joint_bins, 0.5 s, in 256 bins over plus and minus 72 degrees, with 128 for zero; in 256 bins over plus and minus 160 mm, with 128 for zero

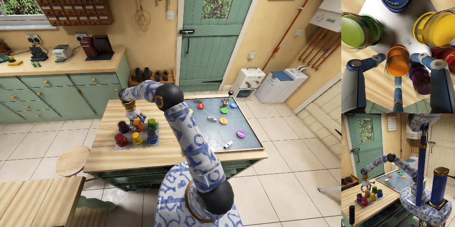R joints -24 50 22 76 -20 57 -55, 509 338 74, 1 -1 -100, -26 96 -1, 65, tips 0 -40 146, 35 20 146, -35 21 147. Torso joints 582. Base. Head -4 50. Camera 17 146 742, 64 -5 -77, -8 -100 0

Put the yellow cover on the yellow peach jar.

133 120 130 128 131 137 123 124 128 126 128 130 129 128 126 129 128 128 128 128 128 128 128
